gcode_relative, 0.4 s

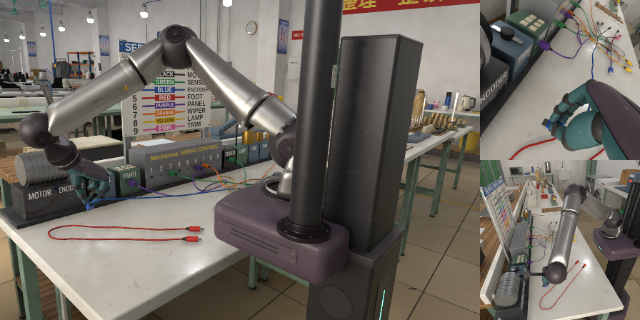R 522 244 72, 19 0 -98, -2 -100 0, 0, tips 18 41 123, 23 53 124, 6 59 125, -10 43 56, -22 42 50. Base. Camera -305 611 403, 63 -74 -25, -75 -66 4

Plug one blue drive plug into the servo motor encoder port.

G91 G1 X0.8 Y-1.2 Z0.9 A0.0 B0.0 C0.0 S0.0
M100 (thumb) 0.2 -4.7 2.0
M100 (index) 0.3 1.6 0.6
M100 (middle) 0.3 2.1 0.7
M100 (little) 0.6 -0.5 1.1
